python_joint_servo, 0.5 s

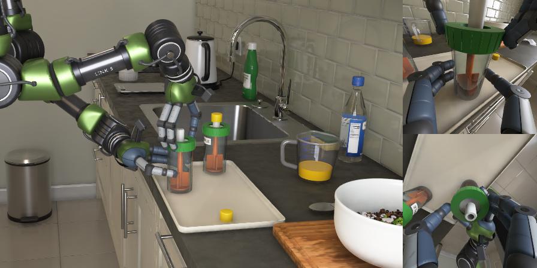R joints 4 -2 112 28 -81 136, 492 -199 127, -1 -1 -100, -73 -68 1, 67, tips 0 -42 145, 12 41 147, -12 42 147. L joints -41 4 61 111 -38 -25, 487 -196 55, 80 -58 -17, -59 -81 0, 50, tips 0 33 145, 12 -34 146, -12 -34 146. Torso joints 814. Camera 225 -1434 501, 24 93 -27, 97 -24 4
right.servo_j([0.065, -0.030, 1.949, 0.483, -1.422, 2.377])
right.gripper.move(0.067)
right.move_thumb(0.000, -0.042, 0.145)
right.move_index(0.012, 0.041, 0.147)
right.move_middle(-0.012, 0.042, 0.147)
left.servo_j([-0.709, 0.062, 1.068, 1.945, -0.669, -0.443])
left.gripper.move(0.050)
left.move_thumb(0.000, 0.033, 0.145)
left.move_index(0.012, -0.034, 0.146)
left.move_middle(-0.012, -0.034, 0.146)
torso.move(0.814)

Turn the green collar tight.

right.servo_j([0.112, 0.124, 1.770, 0.744, -1.949, 1.627])
right.gripper.move(0.048)
right.move_thumb(0.000, -0.038, 0.146)
right.move_index(0.012, 0.037, 0.147)
right.move_middle(-0.012, 0.037, 0.147)
left.servo_j([-0.710, 0.060, 1.069, 1.947, -0.669, -0.446])
left.gripper.move(0.036)
left.move_thumb(0.000, -0.001, 0.132)
left.move_index(0.012, -0.004, 0.137)
left.move_middle(-0.012, -0.004, 0.136)
